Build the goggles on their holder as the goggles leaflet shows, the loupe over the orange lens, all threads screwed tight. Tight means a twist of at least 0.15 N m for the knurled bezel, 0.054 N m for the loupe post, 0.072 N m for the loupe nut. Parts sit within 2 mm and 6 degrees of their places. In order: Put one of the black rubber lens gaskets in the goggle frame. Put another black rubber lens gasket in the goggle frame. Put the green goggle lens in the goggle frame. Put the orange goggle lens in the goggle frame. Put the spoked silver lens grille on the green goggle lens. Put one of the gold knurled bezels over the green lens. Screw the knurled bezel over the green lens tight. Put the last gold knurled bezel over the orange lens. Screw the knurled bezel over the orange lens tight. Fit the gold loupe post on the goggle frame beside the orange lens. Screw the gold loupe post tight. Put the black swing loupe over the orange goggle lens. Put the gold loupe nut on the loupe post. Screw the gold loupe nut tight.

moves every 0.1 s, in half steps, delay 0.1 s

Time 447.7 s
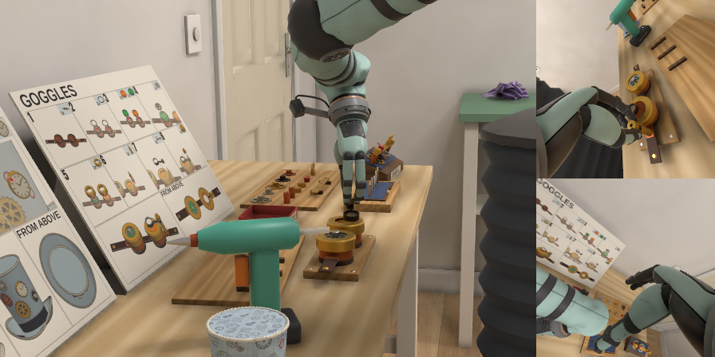C513 R532491559500600500419500558081t513490603i518589604m503590605e600427599 L529573542501600500487500599014t514474605i521446605m505447605e517507498

hold
L499496498
hold
L501498497m501499500
hold
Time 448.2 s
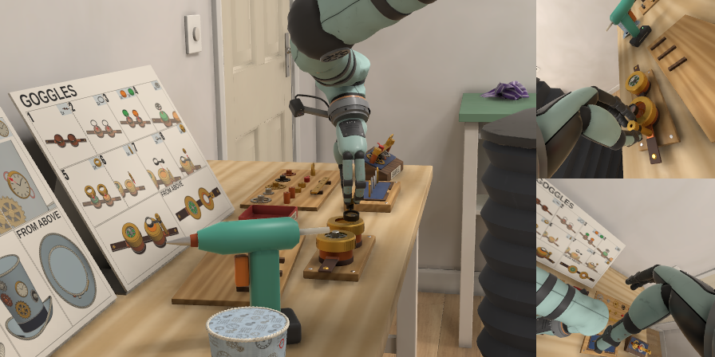C513 R532491559500600500419500558081t513490603i518589604m503590605e600427599 L529573542501600500487500599016t514475605i520447605m505447605e517506498

Lt499500500
L501496497500476500500
L501496497500432500500
L499498498500402500500
L499498498500392500500
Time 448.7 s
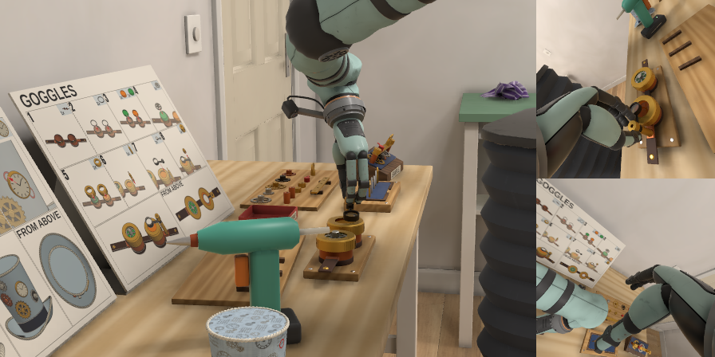C513 R532491559500600500419500558081t513490603i518589604m503590605e600427599 L529573542500600500463500593016t513476605i520447605m506446605e516506497

L501498497500390500500
L501496497500390500500
L499496498502392499500
L499498498502390499500
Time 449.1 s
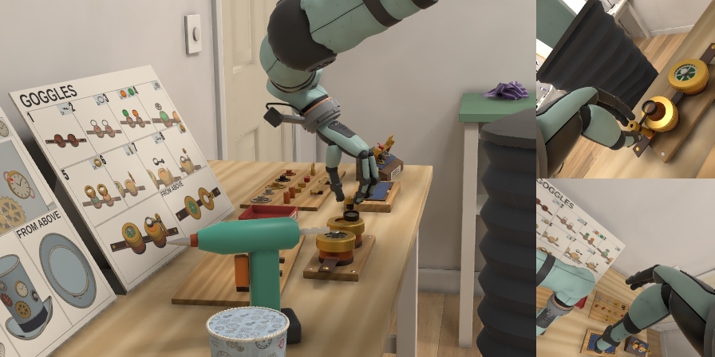C513 R532491559500600500419500558081t513490603i518589604m503590605e600427599 L529573542499600499407500536016t513476605i520447605m506446605e510509484

L501498497502390499500
L501498497502390499500
L501498497502390499500
L501496497502392499500
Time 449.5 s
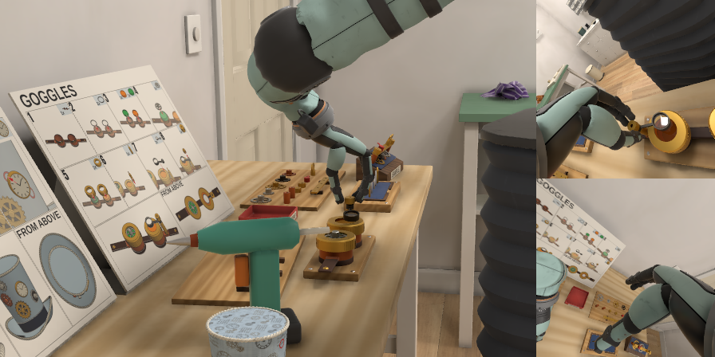C513 R532491559500600500419500558081t513490603i518589604m503590605e600427599 L528573542499600499411499454016t513476605i520447605m506446605e507513463

L504496499504392499500e512520431
L506498498504392499500
L504496499502416499500t500493500i500505500m500505500
L503494501503460501500
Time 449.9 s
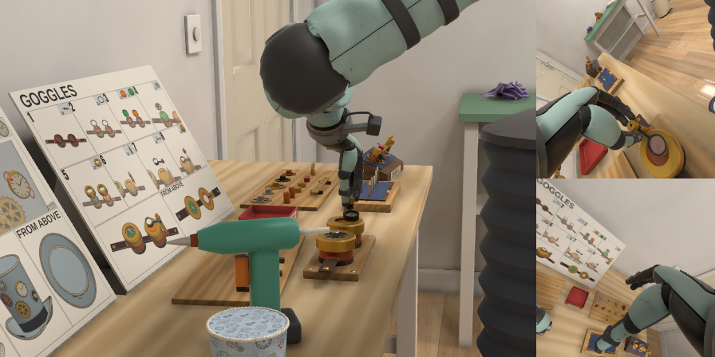C513 R532491559500600500419500558081t513490603i518589604m503590605e600427599 L529573541501600499481499402016t513475605i520447605m506446605e512519447

L503496501503492501500t500493500i500505500m500505500
Lt500497499i500502500m500501500
L502500499500528500500t501492497i500503499m499502499
L504500499498572501500t501488496i499504498m499504498e467456529
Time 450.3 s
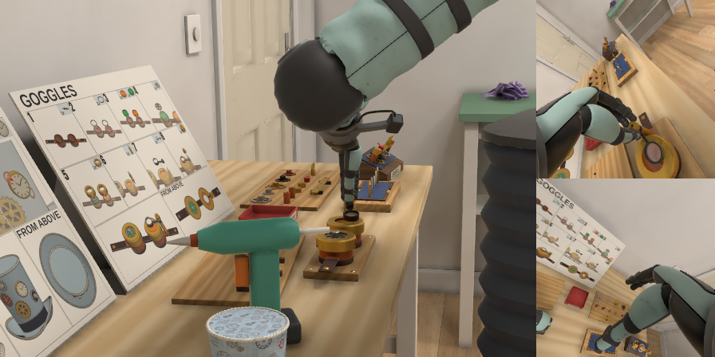C513 R532491559500600500419500558081t513490603i518589604m503590605e600427599 L528573541501600500490500401009t512472606i520450606m506450606e512520447

L502498499501598502500t501487495i499505497m499505497
L501498502500606500500t501488496i499506498
L501496504499608498500t500489496
L503496503499608498500
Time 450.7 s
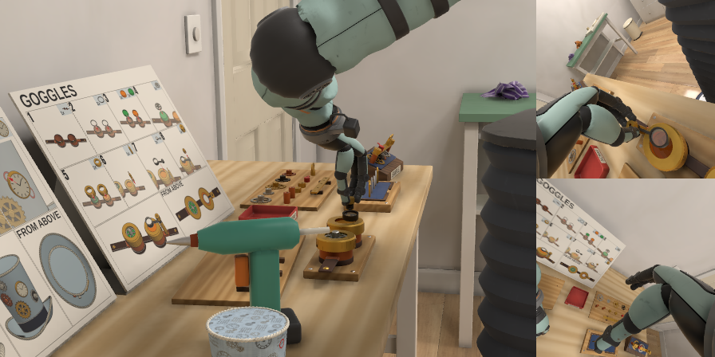C513 R532491559500600500419500558081t513490603i518589604m503590605e600427599 L528573541499600500424499435006t514469604i521450605m505450605e506511460

L505496503500610500500
L504496501500610500500
L504496501500608500500
L506496500498608501500
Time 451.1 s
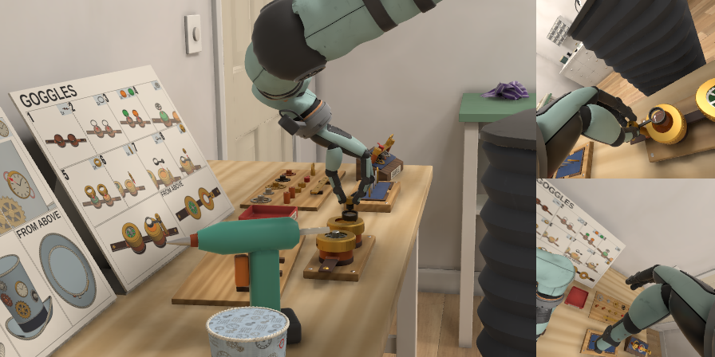C513 R532491559500600500419500558081t513490603i518589604m503590605e600427599 L528573541500600501400500501006t514469604i521450605m505450605e507509475

L506496500499608503500
L504496501499610503500
L504496499498610501500
L504496499498608501500t498489497m501504499
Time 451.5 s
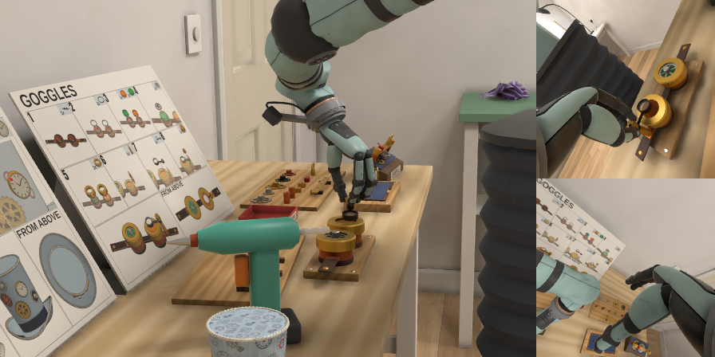C513 R532491559500600500419500558081t513490603i518589604m503590605e600427599 L529573542500600501433500574006t514470604i521451605m505451605e513506493

L504496499501584502500t499495498i499503499m500502499
L503496497501544502500t501500500i500499500m500501500
L501496497500490500500t501501500m499500500
L502496499500434500500t500501500i500498500m500498500
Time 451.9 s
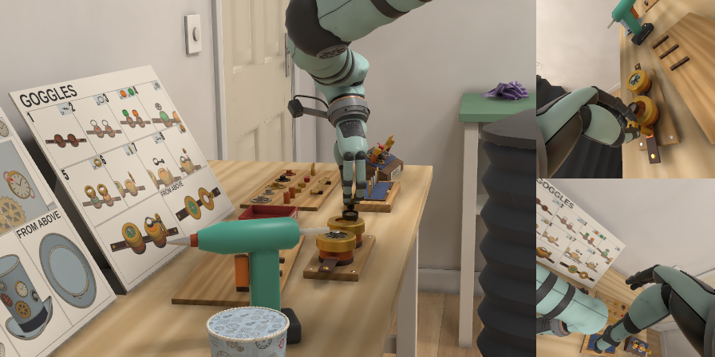C513 R532491559500600500419500558081t513490603i518589604m503590605e600427599 L529573542500600500486500599008t514471605i521450606m505450605e517506498

L502498499500400500500t500502500i500498500m500497500
L499498498500392500500i500498500
L499496498500392500500t500502500m500499500
L501498497500392500500i500499500
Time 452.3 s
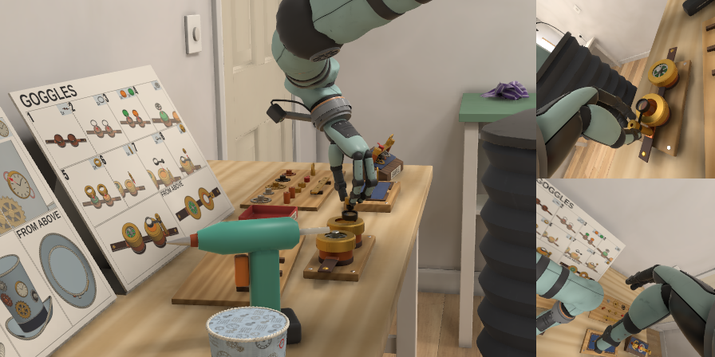C513 R532491559500600500419500558081t513490603i518589604m503590605e600427599 L529573542499600500422500563013t514473605i521447606m505447605e511507489

L501498497502390499500t499501500i499499500
L499496498502390499500
L499496498501392497500m501499500
L501498497502392499500
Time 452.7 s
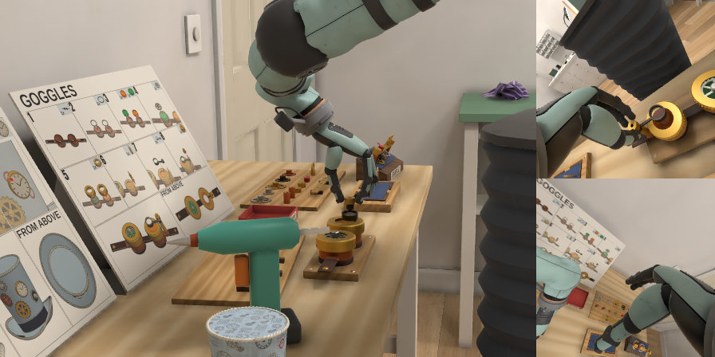C513 R532491559500600500419500558081t513490603i518589604m503590605e600427599 L529573542499600499401499484015t513474605i520446606m505447605e507511469

L501498497502390499500
L501498497502390499500t500501500
L503498497503392501500
L508498498502394499500e525538446
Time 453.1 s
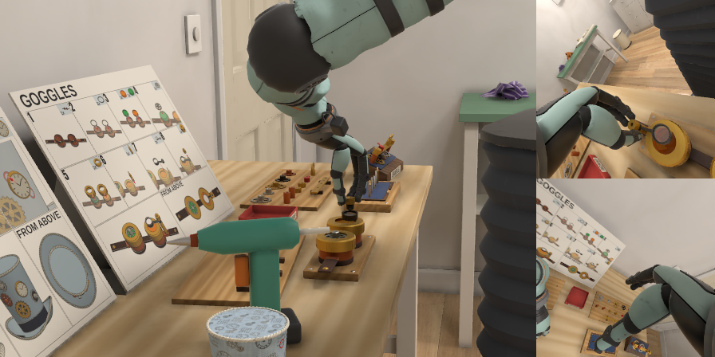C513 R532491559500600500419500558081t513490603i518589604m503590605e600427599 L528573542500600498438499422015t513474605i520446606m506446605e506511455

L506494500504418499500t500494500i500506500m500505500e532548463
L503494501504460501500
L503496501503492501500t500494500i500507500m500505500
L503498501501502502500t500499499i500502499m500505500
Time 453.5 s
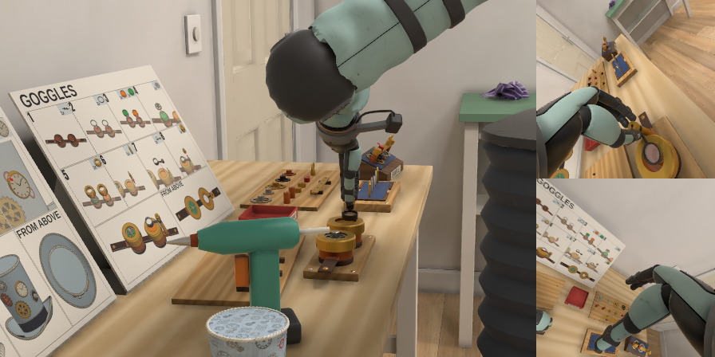C513 R532491559500600500419500558081t513490603i518589604m503590605e600427599 L529573541501600500491500400009t513472605i520450606m506450605e511518447

Lt500494498i499504498m500501499
L502498499501502502500t501489496i499505498m499502498
Lt501485496i499506498m499503498
hold
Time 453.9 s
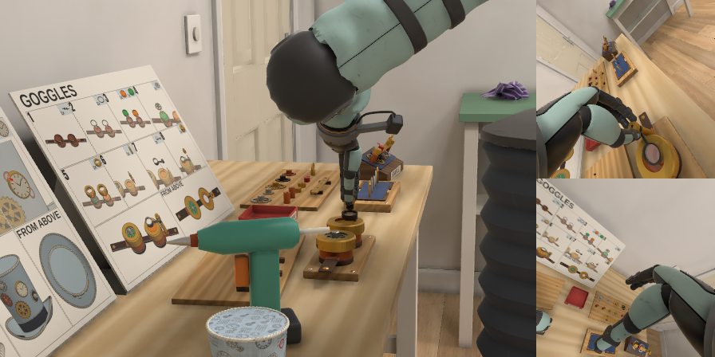C513 R532491559500600500419500558081t513490603i518589604m503590605e600427599 L528573541500600500489500401008t513472605i520451606m505451605e511518447

Lt501488496
L503498501500526500500i498507498m500504498
L504500501498570501500
L503498501498596501500e468450552
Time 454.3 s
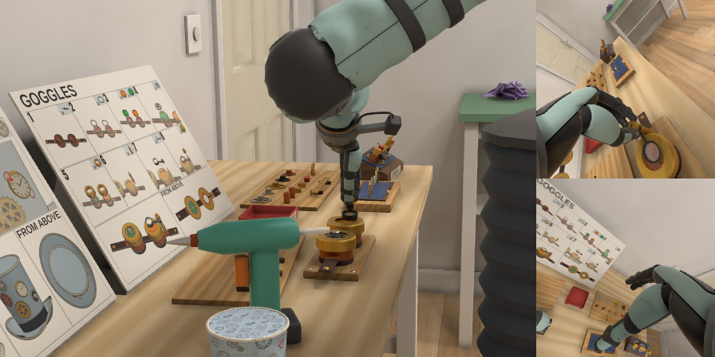C513 R532491559500600500419500558081t513490603i518589604m503590605e600427599 L529573541500600500481500402006t512470605i521451606m505452605e509516448

L499498503499604498500
L503498501499608498500
L504496501500610500500
L504498501500610500500
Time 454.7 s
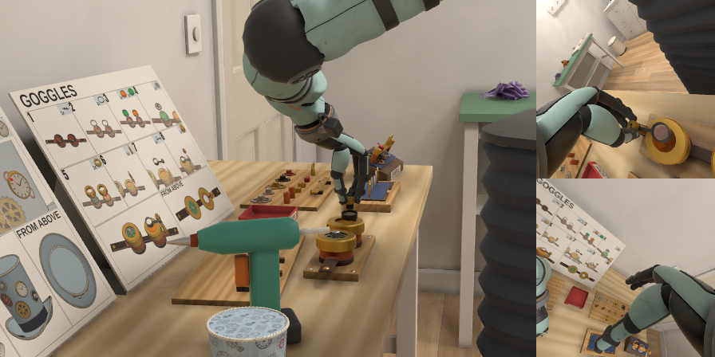C513 R532491559500600500419500558081t513490603i518589604m503590605e600427599 L528573541500600500418500443006t512470604i520450606m505452604e505509461

L504498501499608498500
L504498501498608501500
L504498501499608503500
L504496499498610501500
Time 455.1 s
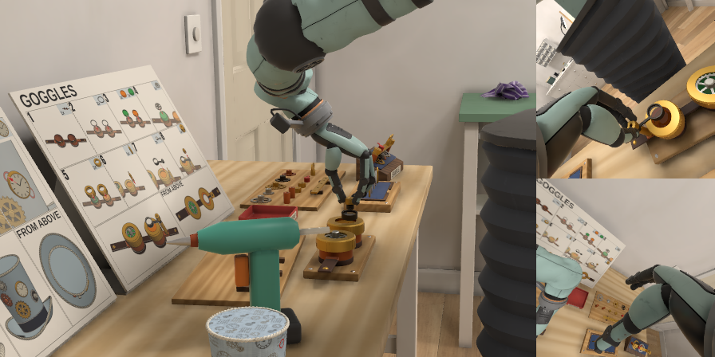C513 R532491559500600500419500558081t513490603i518589604m503590605e600427599 L529573542500600501402500521006t512470604i520450606m505452604e508507481

L504498499498610501500t502489497i498508497m500503499
L504498499501608502500
L503496497501608502500
L501498497499586503500t501494498i499504498m500502499
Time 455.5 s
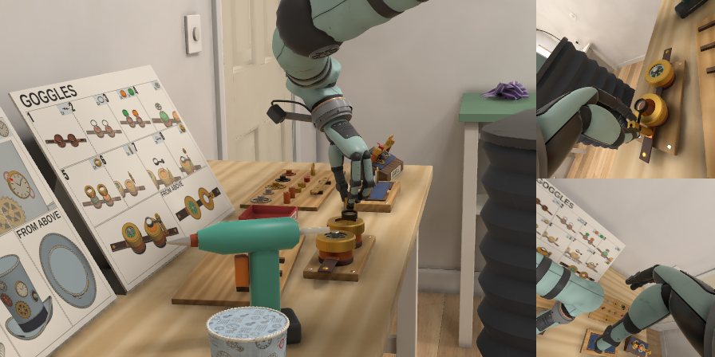C513 R532491559500600500419500558081t513490603i518589604m503590605e600427599 L529573542501600501459499591007t513470605i520450606m505452605e516505497

L502496499499542503500t499500500i501500500m500500499
L502496499500488500500t500501500i500499500m500499500
L499498498500434500500t500501500i500499500m500498500
L499498498500402500500t500502499i499498500m500498500
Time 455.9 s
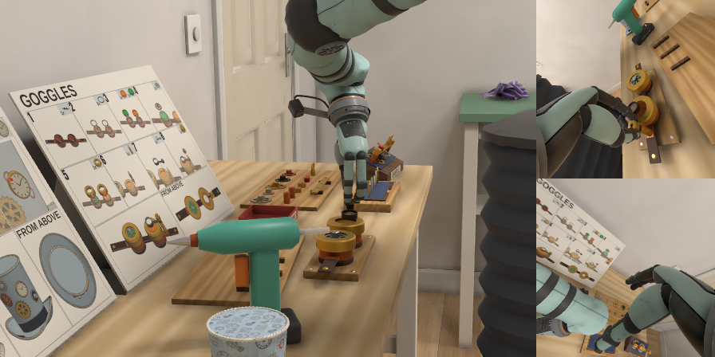C513 R532491559500600500419500558081t513490603i518589604m503590605e600427599 L529573542500600500480500598009t513472605i521449606m505451604e516505499

L501496497500392500500t500502499i500497500m500497500
L501496497500390500500t500503500i500497500m500497500
L499498498500390500500t500502500m500498500
L501498497502390499500
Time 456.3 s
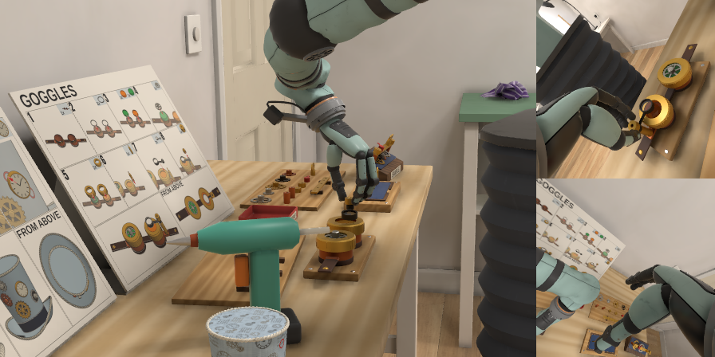C513 R532491559500600500419500558081t513490603i518589604m503590605e600427599 L529573542499600500416500554014t513474604i520446606m505448605e511506489

L501498497502390499500i500501499
L499498498501390497500e479508406
L499496498501390497500
L501496497502392499500
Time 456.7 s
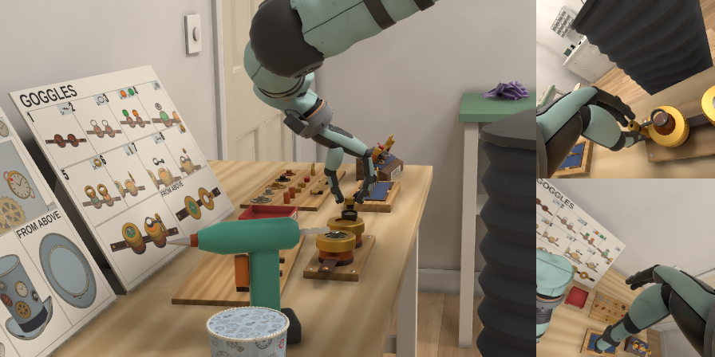C513 R532491559500600500419500558081t513490603i518589604m503590605e600427599 L529573542499600499403499474016t513475604i520446605m505447605e506509469

L501498497503390501500
L503498497502390499500e505510436
L508496498502392499500
L506494500504418501500t500496500i500504500m501504500
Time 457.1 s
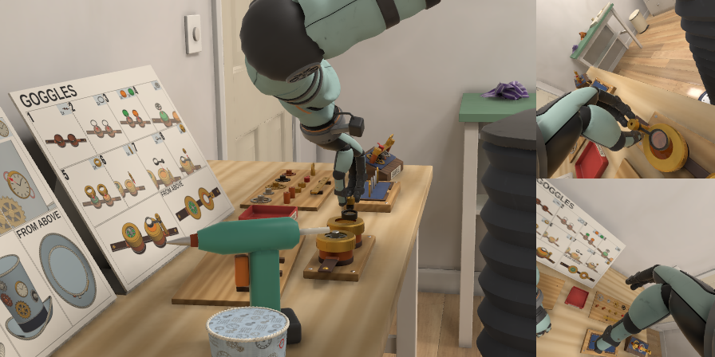C513 R532491559500600500419500558081t513490603i518589604m503590605e600427599 L528573541500600498455498411016t513475604i520446605m505447605e505509453

L503494503504462501500
Lt500496500i500504500
Lt500501500i500505500m500504500
L502498499500528500500i499500500
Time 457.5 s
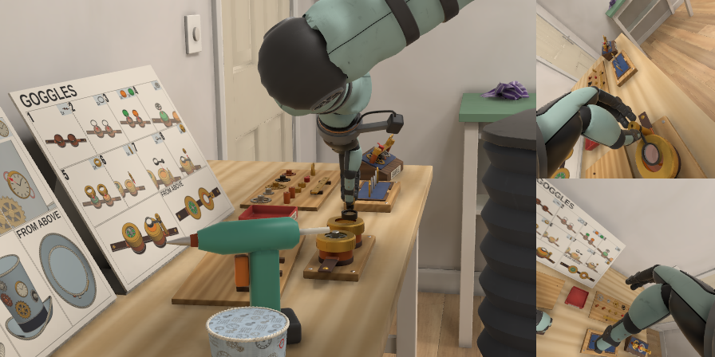C513 R532491559500600500419500558081t513490603i518589604m503590605e600427599 L529573541500600500490500401010t513473605i520449605m506450605e508515449

L504500499500572500500t500499500i499501500m500500501e470448532
L502500499500598500500t500494499i499502499m500500499
L500498500500606500500t501490497i499505498m499503498
L503494501500608500500t501489497i499507498m499505498
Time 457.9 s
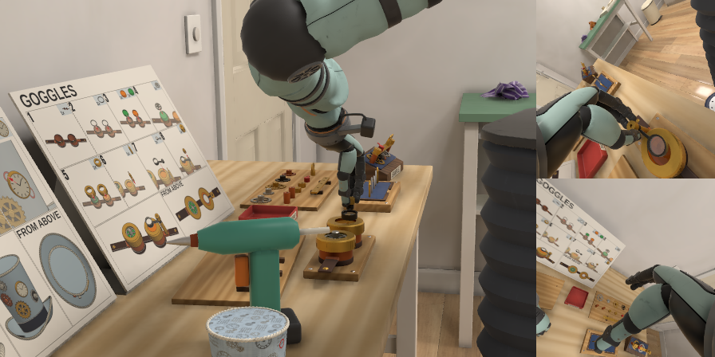C513 R532491559500600500419500558081t513490603i518589604m503590605e600427599 L528574541500600499447499415010t513473605i520450606m506451605e504507455

L504494501499608498500
L504494501499608498500m500503499
L505496503500610500500t500491497
L504496501500610500500
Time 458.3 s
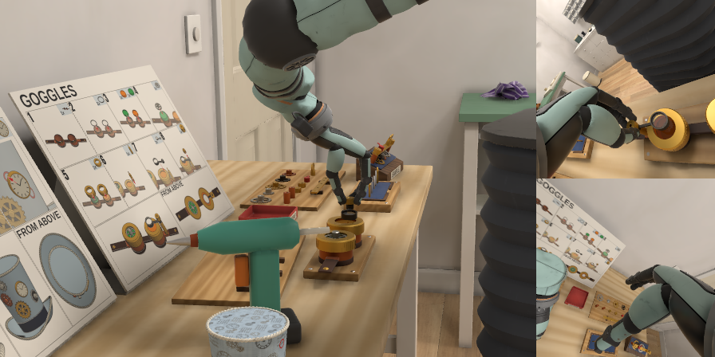C513 R532491559500600500419500558081t513490603i518589604m503590605e600427599 L528573541500600500402500480007t513471604i520450606m505452605e505506471

L504496501498610501500
L504496499498608501500
L504496499499608503500
L504496499501610502500
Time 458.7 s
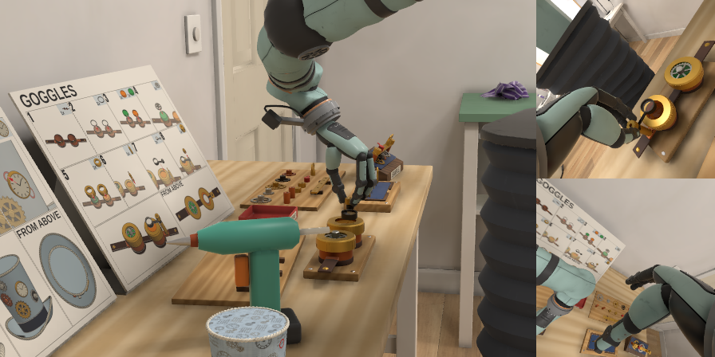C513 R532491559500600500419500558081t513490603i518589604m503590605e600427599 L529573542501600500419500559007t513471604i520450606m505452605e511505490

L502496499501610502500
L502494499499586503500t500495499i499504499m500501499
L502494499499542503500t500501500i500501500m500501500
Li500499500m500499500
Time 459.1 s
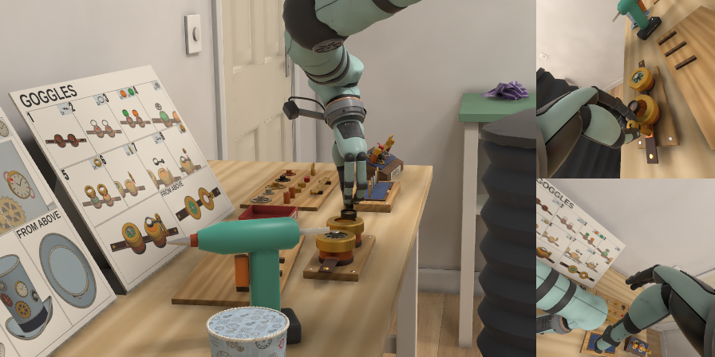C513 R532491559500600500419500558081t513490603i518589604m503590605e600427599 L529573542500600500482500598007t513471604i520450606m505452605e516504499

L501496497500504500500t500502500i500499500m500498500
Lt500502500i500498500m500497500
Li500497500m500497500
hold
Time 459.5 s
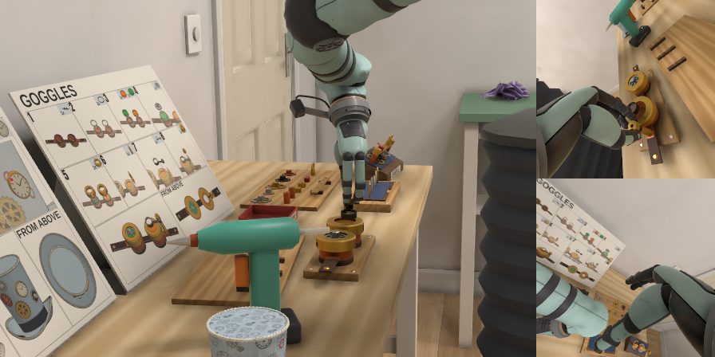C513 R532491559500600500419500558081t513490603i518589604m503590605e600427599 L529573542500600500488500599012t513474604i521448606m505450605e516503499

L502498499500474500500m500498500
L502498499500430500500i499500499m500498500
L499498498500400500500
L499498498500392500500
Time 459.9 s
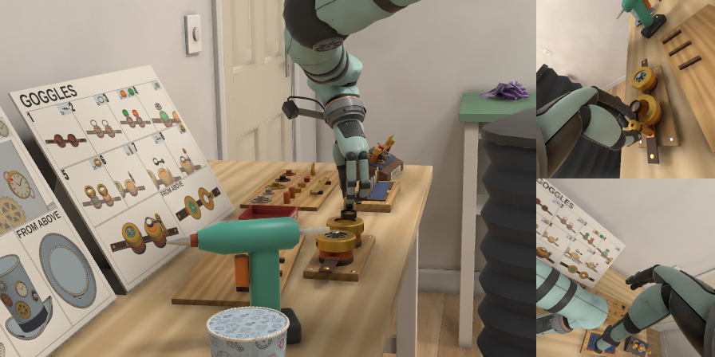C513 R532491559500600500419500558081t513490603i518589604m503590605e600427599 L529573542500600500454500589015t513474604i520446605m505447605e514504496

L499496498500392500500
L501496497502390499500
L501498497502390499500e467510414
L501498497501390497500
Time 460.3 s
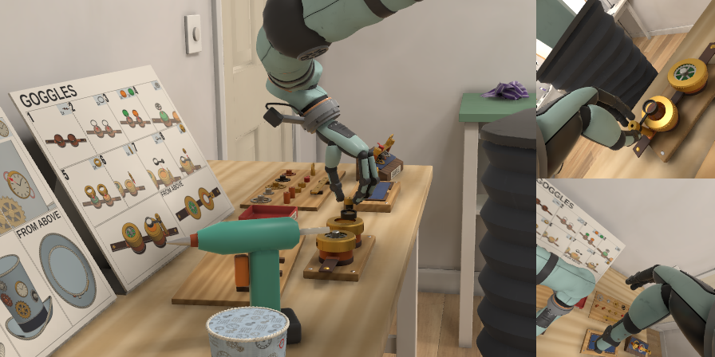C513 R532491559500600500419500558081t513490603i518589604m503590605e600427599 L529573542499600500407499536015t513474604i520446605m505447605e509505485

L501496497501390497500
L501496497502390499500
L501498497502392499500
L501498497502392499500
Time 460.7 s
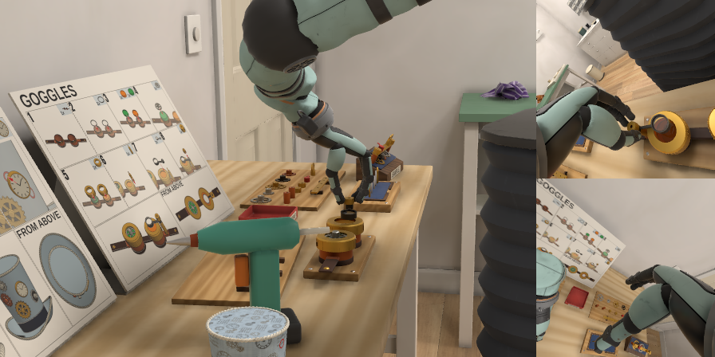C513 R532491559500600500419500558081t513490603i518589604m503590605e600427599 L528573542499600499411499454015t513475604i520446605m505447605e504507465

L502496499503392501500
L506496500502394499500
L507494502504416499500t499495500i500504500m500504500
L503494501504458501500
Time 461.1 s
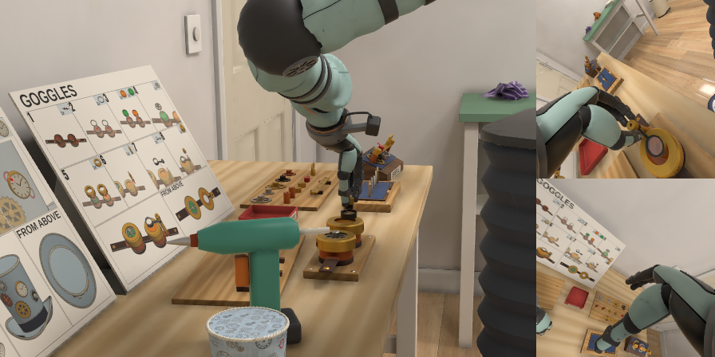C513 R532491559500600500419500558081t513490603i518589604m503590605e600427599 L528573541500600498480498402015t513474604i520446605m505447605e506511450

Lt500495500i500504500m500504500
L503498501503502501500t500500499i500503500m500505500
L504498501500524500500t500497499i500501500m500501500
L506500498498564501500t501491498i500502499m500501499
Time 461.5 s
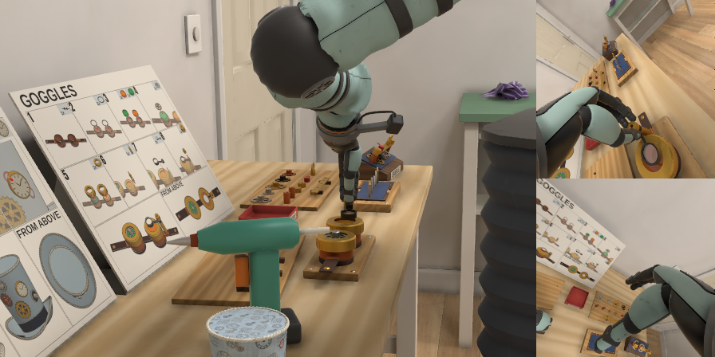C513 R532491559500600500419500558081t513490603i518589604m503590605e600427599 L529573541500600500487500401009t513473605i520450606m505451606e506510451

L502500499498592501500t501487496i499504498m500502498e473444553
L498498501500602500500m500504497
L501496502501606497500i499505498
L505496503501608497500t500491497i499507498
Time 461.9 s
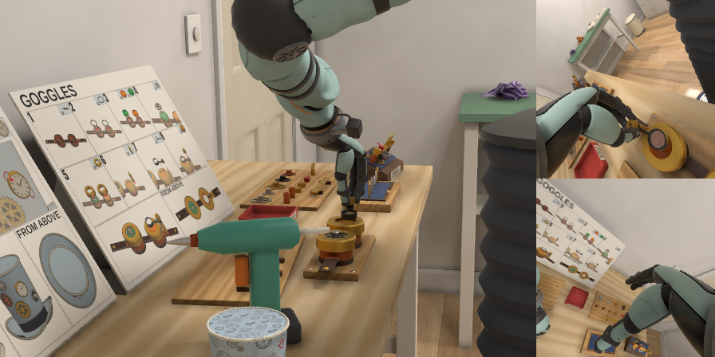C513 R532491559500600500419500558081t513490603i518589604m503590605e600427599 L528574541499600499434499425007t513469604i520449605m505451604e502503459

L505496503499610498500m500504499
L505494503500610500500i499506498
L506496500500608500500
L506496500498608501500
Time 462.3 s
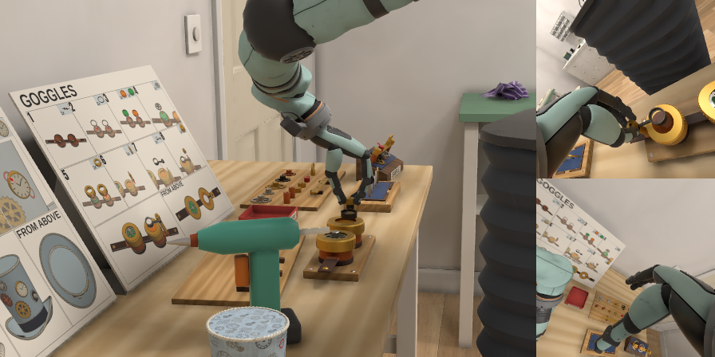C513 R532491559500600500419500558081t513490603i518589604m503590605e600427599 L528573542500600501400500507007t513470604i520450605m505451605e507504480

L504496501499610503500
L504496499499610503500
L504496499499608503500
L504496499499608503500e528488550
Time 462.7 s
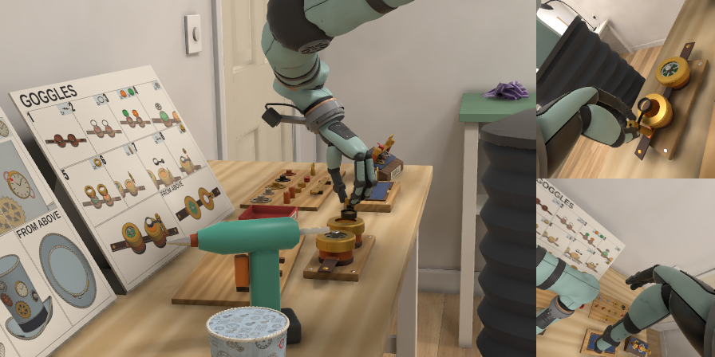C513 R532491559500600500419500558081t513490603i518589604m503590605e600427599 L529573542501600501430500571007t513470604i520450605m505451605e512503493

L503496497499592503500t500494498i499503499m500502499
L501494497498552501500t500499500i500501500m500501500
L502494499500502500500t500501500i500499500m500499500
L501496497501444502500t500501500i500499500m500498500
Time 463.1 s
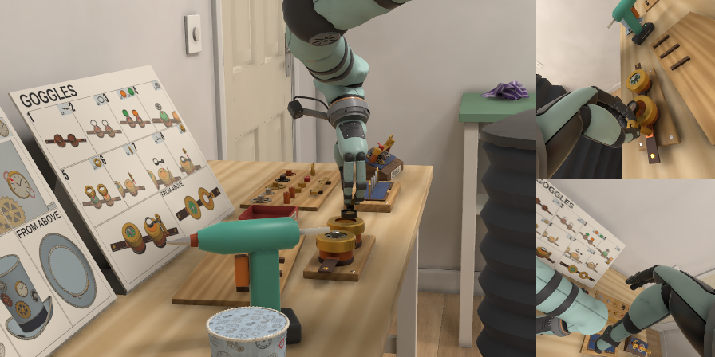C513 R532491559500600500419500558081t513490603i518589604m503590605e600427599 L529573542501600500485500599008t514471604i520449605m505451605e516502500

L499498498500404500500t500502500i500498500m500497500
L500498500500392500500
L499498498500392500500
L501496497502390499500t500502500m500499500
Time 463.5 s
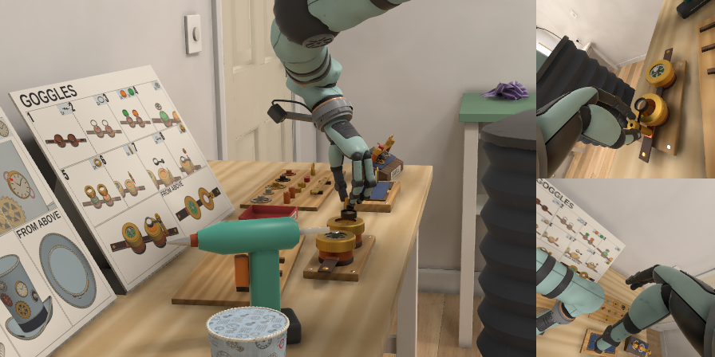C513 R532491559500600500419500558081t513490603i518589604m503590605e600427599 L529573542500600500432500574012t513473605i521447605m505448605e512502495

L501496497502390499500
L501498497501390497500e470506411
L501498497501390497500t499501500m500499500
L499496498502390499500i499500500
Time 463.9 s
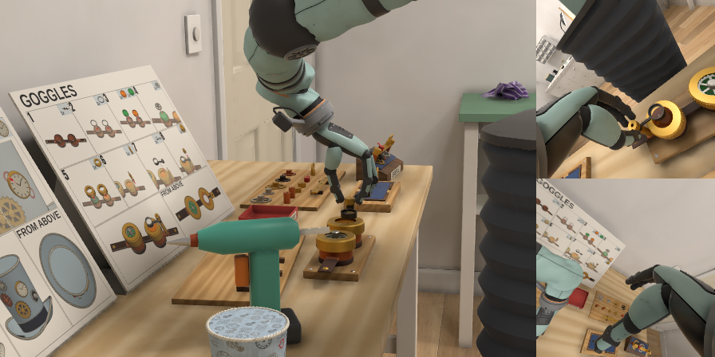C513 R532491559500600500419500558081t513490603i518589604m503590605e600427599 L529573542499600500400499499015t513475605i521447605m505447605e505504477

L499496498502390499500
L501498497502392499500
L503498497502398499500
L508496498502404499500e514534445
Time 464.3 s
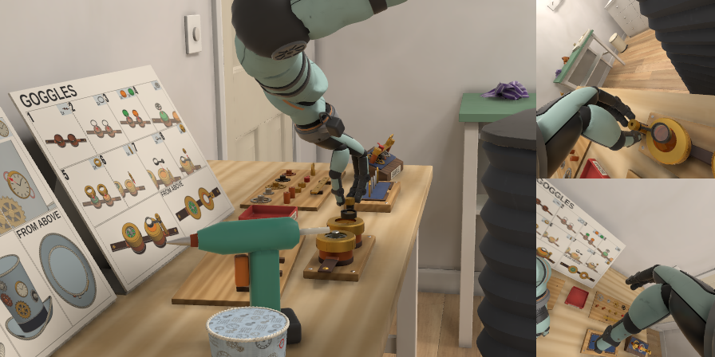C513 R532491559500600500419500558081t513490603i518589604m503590605e600427599 L528573541499600498441498419016t513475605i520446605m505446605e501501457

L508496500504410499500t500497500m501502500e535574445
L501494502504440501500t500495500m501505500e527552466
Lt500495500
Lt500499500m500505500
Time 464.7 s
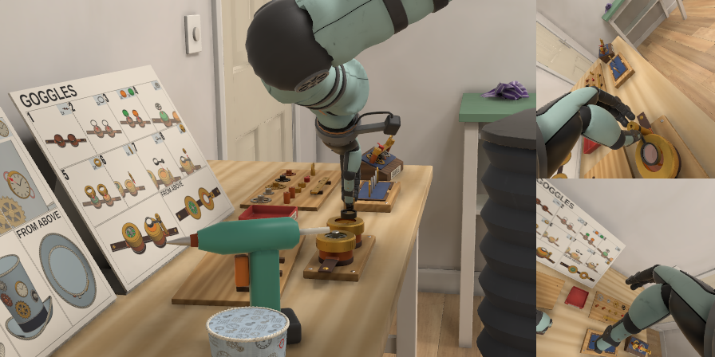C513 R532491559500600500419500558081t513490603i518589604m503590605e600427599 L528573541500600500490500401012t512473605i520446605m506449605e506511450

L503498501500502500500t500497499i500501499m500501499
Lt501493498i500503499m499502499
Lt501489496i500505499m499503498
hold
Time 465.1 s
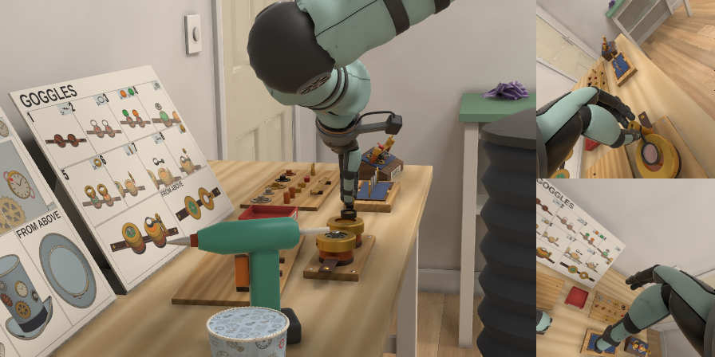C513 R532491559500600500419500558081t513490603i518589604m503590605e600427599 L528573541500600500489500401010t512472605i520448605m506451605e506511450

Lt501489496m500503498
L504496501500506500500t502490497i499504499
L504498501500538500500t502492498m500503499
L504500501498576501500t502491497e470438545
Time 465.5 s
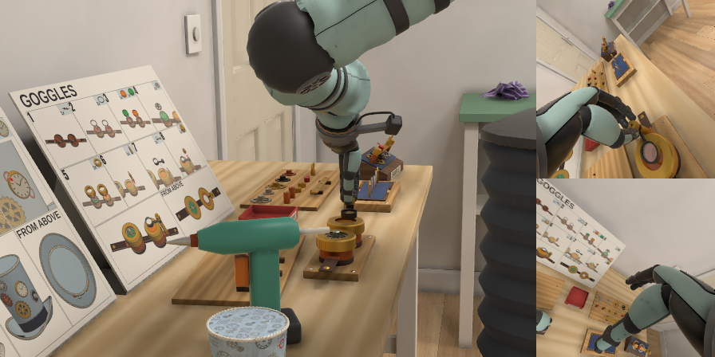C513 R532491559500600500419500558081t513490603i518589604m503590605e600427599 L529573541500600500483500402007t512470604i520449605m505451604e504508452

L501500502498594501500
L501498502500600500500t500491497
L503496501501604497500i499505498
L504496501499608498500
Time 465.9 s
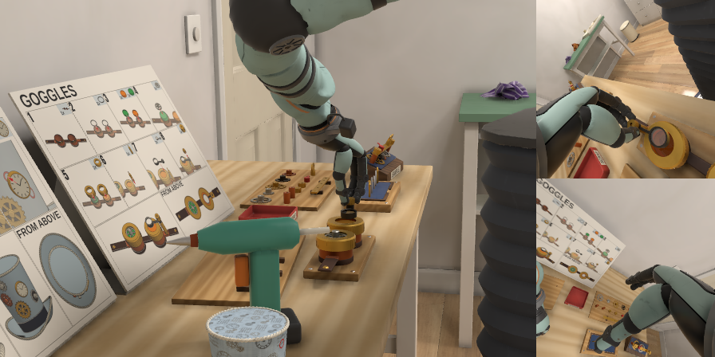C513 R532491559500600500419500558081t513490603i518589604m503590605e599427599 L528573541499600499429499429007t514470604i520448605m505452604e502501460

L506496500500608500500
L506498500500608500500
L504498501498608501500
L504496501498610501500
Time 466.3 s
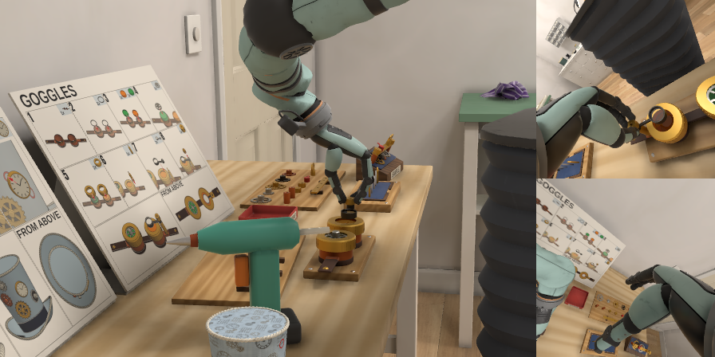C513 R532491559500600500419500558081t513490603i518589604m503590605e600427599 L528573542500600501400500503007t513470604i520448605m505452605e505504477

L504496499498610501500
L503498497499608503500
L503498497499608503500t499492497e533490557
L503496497499608503500
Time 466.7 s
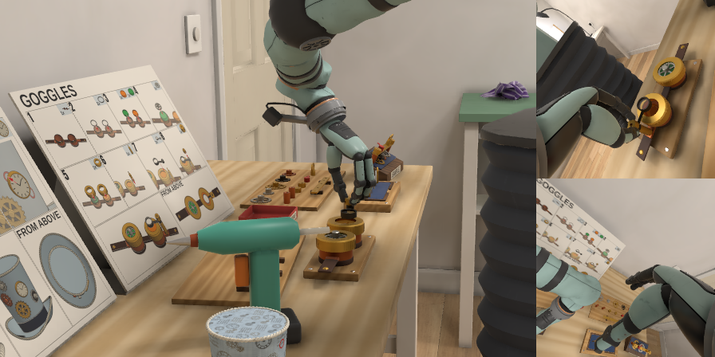C513 R532491559500600500419500558081t513490603i518589604m503590605e600427599 L529573542501600501434500576007t513470604i520448605m505452605e513502494

L501496497501582502500t499496499i500502500m500501500
L501496497501538502500t501500500i500499500m500499500
L501496497498486501500t500501500
L499496498498442501500t500502500i500498500m500498500
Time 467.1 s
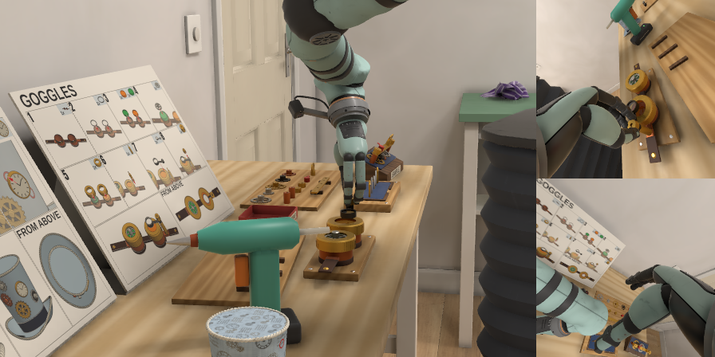C513 R532491559500600500419500558081t513490603i518589604m503590605e600427599 L529573542500600501486499599008t513471604i520448605m505451605e516501500

L499498498500418500500
L501498497500412500500i500499500
L501498497500410500500i500501500
L499496498502410499500i500502500
